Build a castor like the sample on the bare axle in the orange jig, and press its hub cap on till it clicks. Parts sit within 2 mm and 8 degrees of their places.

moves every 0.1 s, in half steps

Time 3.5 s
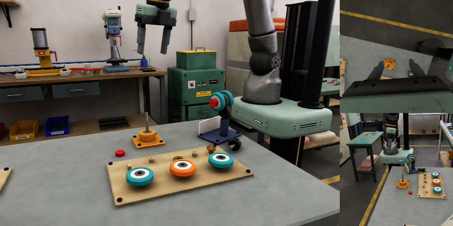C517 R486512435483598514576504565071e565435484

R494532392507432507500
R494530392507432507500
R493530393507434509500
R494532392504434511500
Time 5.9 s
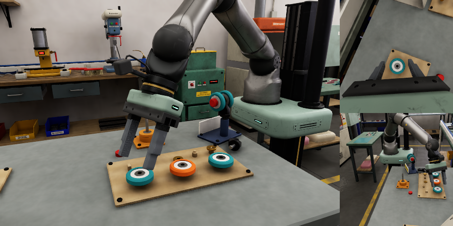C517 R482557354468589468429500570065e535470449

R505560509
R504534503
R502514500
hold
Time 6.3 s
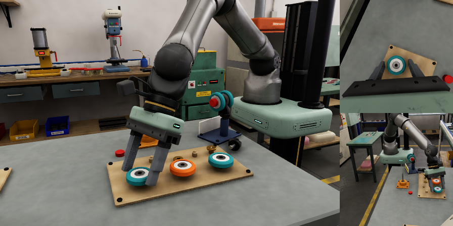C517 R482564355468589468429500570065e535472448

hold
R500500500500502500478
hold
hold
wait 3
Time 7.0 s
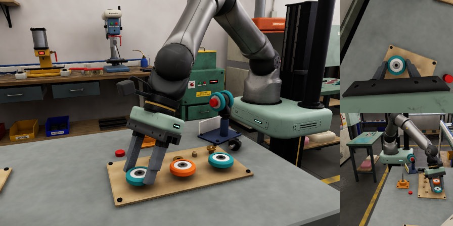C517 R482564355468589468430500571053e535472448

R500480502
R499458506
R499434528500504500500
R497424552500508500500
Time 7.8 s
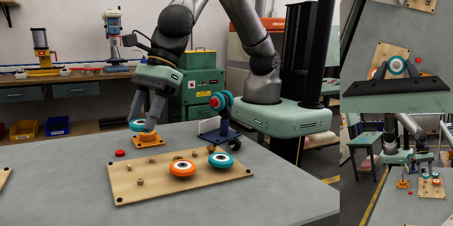C517 R482544377465589471437500577053e542453465

R496486609500512500500e537448561
R496494609500512498500
R494504607500510498500
R496510599502508500500
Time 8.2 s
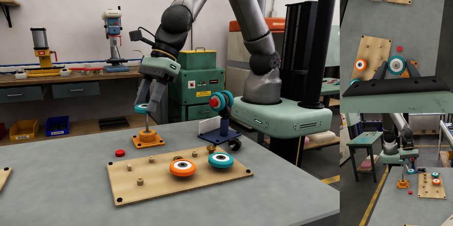C517 R482543404463589474444501583053e551441481

R498512571502504500500
R499514540
R499510518
hold
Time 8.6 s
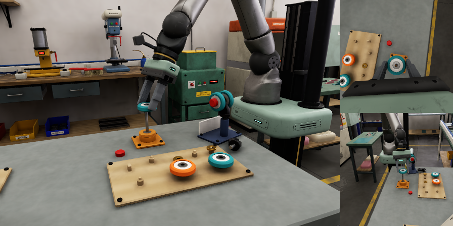C517 R482545411462589475445500584053e551440483

R500500500
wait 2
R498502500
R496504499498502500500
R496506499
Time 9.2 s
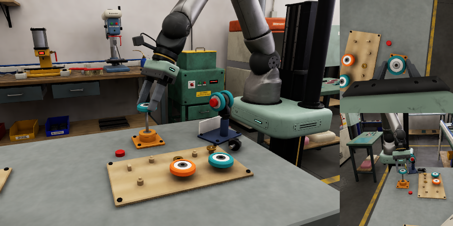C517 R481545411462589475446501584053e551441483

R498510500
R498514500
R498520500
R500530500
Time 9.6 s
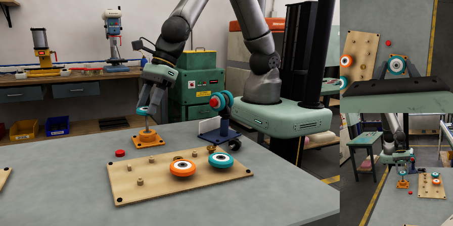C517 R481548411462589475446501584053e550442482

R502542500
R500548500
R500546498
R500536500
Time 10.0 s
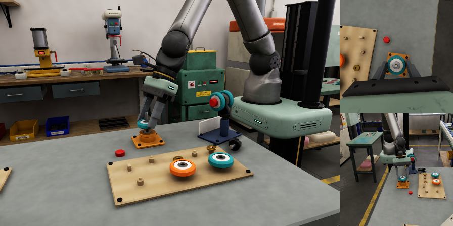C517 R481558411462589474446501584053e547445477

R500522502
R500510500
hold
hold
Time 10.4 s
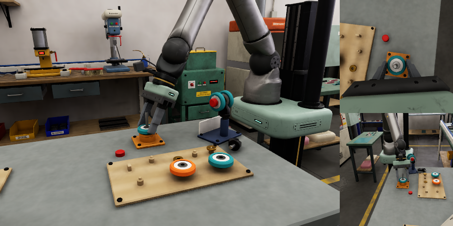C517 R481561411462589475446501584053e546446475

hold
R500500500500500500511
hold
hold
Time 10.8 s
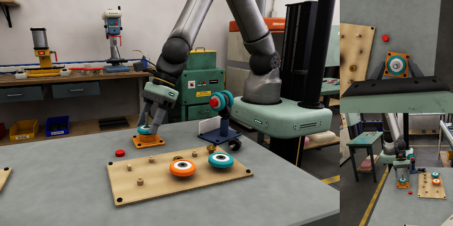C517 R481561411462589475446501584064e546446475

hold
R500498500
R500484500
R500462500500498498500
R503436496500494498500
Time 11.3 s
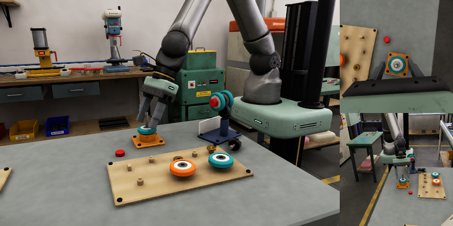C517 R481556411463589474445501583064e546445478

R508420487500492500500
R526430464502490500500
R540454442502488498500
R549490427502486498500e507506469
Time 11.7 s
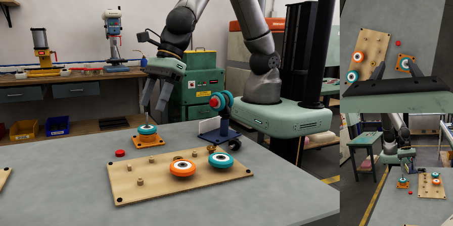C517 R487543402466590472438501579064e550441482

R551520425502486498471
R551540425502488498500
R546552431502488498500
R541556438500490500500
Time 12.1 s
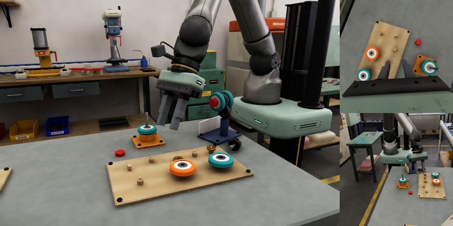C517 R498552385470591471431500572035e548446471

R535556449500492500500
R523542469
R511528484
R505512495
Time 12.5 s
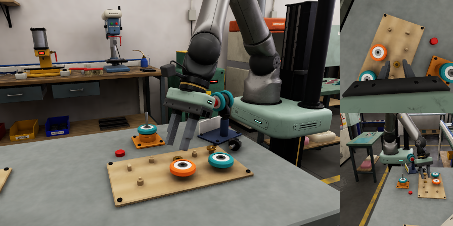C517 R502560379470591470429500570035e547451462

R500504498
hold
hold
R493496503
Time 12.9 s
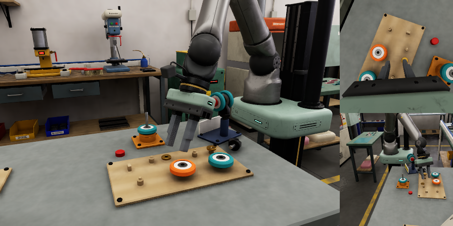C517 R502560379470591470429500570035e547451462

R487494506500502500500
R485498506500504500500
R487504504
R491506503
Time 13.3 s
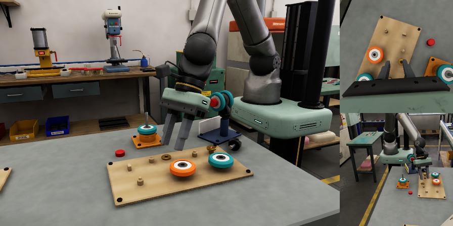C517 R498560380470591471430500572035e546451463

hold
hold
hold
R493494503500502500500
R485492506500504500500
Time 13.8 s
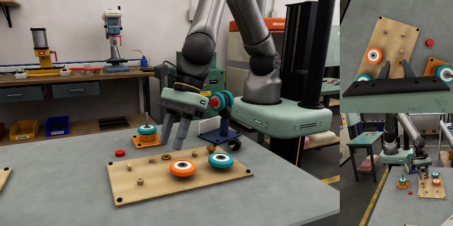C517 R497560381469591471431500573035e545451463

R481498507500504500500
R483506505
R491506505500502500500
R498502502
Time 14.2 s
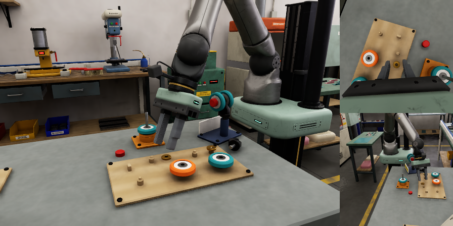C517 R495560382469591472432500574035e544452463

hold
hold
R500518500
R500534500
R500534500
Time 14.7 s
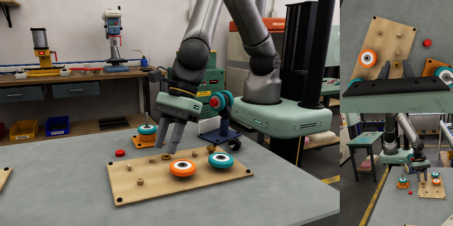C517 R494564382469591472432500574035e544454462

R500524500
R500512500
hold
R500500500
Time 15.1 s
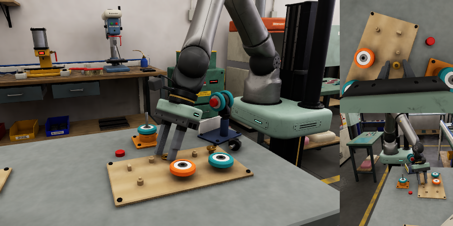C517 R495567382469591472432500574035e543455460

R500500500500500500478
hold
hold
hold
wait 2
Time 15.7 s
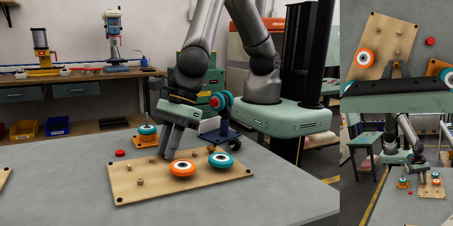C517 R495567382469591472432500574021e543455460

R500486500
R498468502
R494444513500504500500
R488428524500508500500
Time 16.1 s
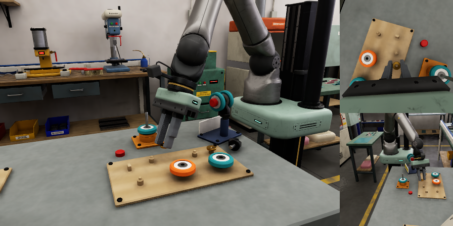C517 R494558384468591472434500575021e544452464

R479426543500512500500
R470438558500514500500
R464452571500512500500
R461464577500512498500
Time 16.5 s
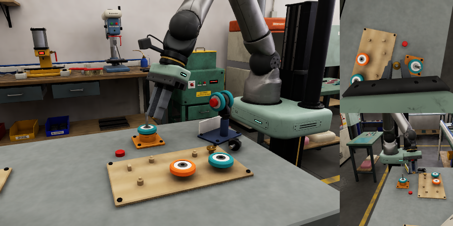C517 R487546398465590475441500581021e548444475

R461478577500512498500
R467492567502508500500
R476504549e506492515
R485510528500502500500
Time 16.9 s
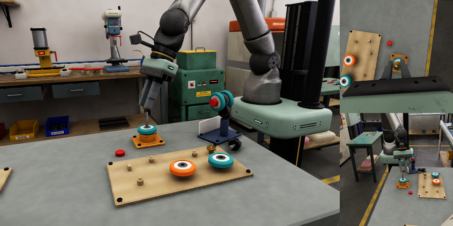C517 R481544411465591477446500584021e550442482

R494508509
R497502504
hold
hold
R500504498
